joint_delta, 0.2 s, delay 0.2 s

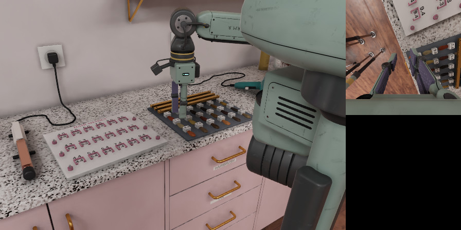R joints 73 111 -70 123 -61 94 -12, 586 -32 123, -1 1 -100, 92 -40 -1, 32. Torso joints 565. Base. Camera 0 416 476, 73 -52 -45, -58 -82 1

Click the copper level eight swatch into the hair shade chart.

R516485420466441463784500 B500500500
